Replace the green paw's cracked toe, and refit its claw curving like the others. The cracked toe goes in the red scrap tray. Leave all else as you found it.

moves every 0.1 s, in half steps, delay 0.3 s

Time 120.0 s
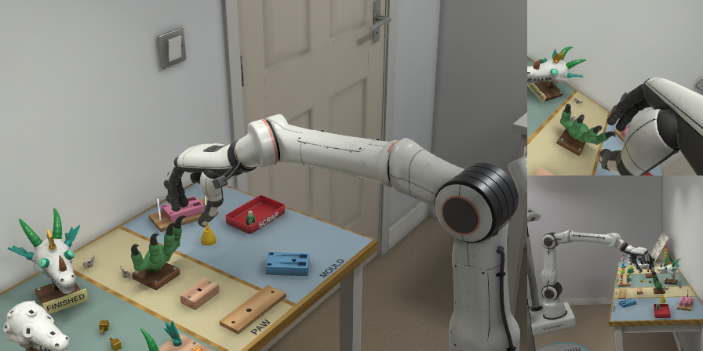C528 R455706604476595518425470559045t521533676i533600678m509600678r486558593l470555584e577653510

hold
hold
hold
R501498498
hold
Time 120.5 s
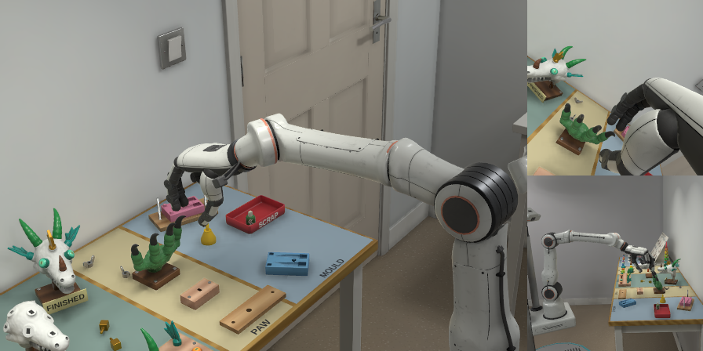C528 R455706604477596518425471559045t521533676i533600678m509600678r486557594l470555584e577653510

hold
hold
hold
hold
hold
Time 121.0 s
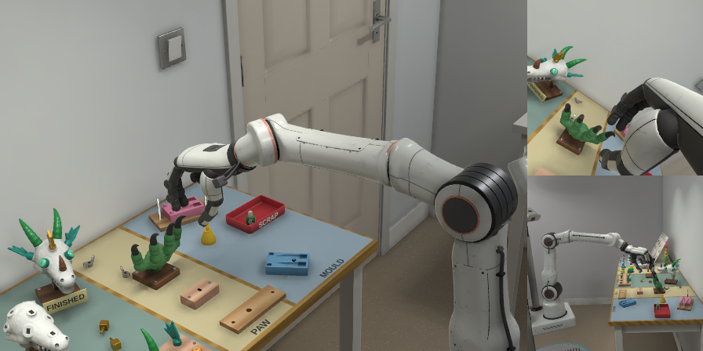C528 R455706604477596518425471559045t521533676i533600678m509600678r486557594l470555584e577653510

done
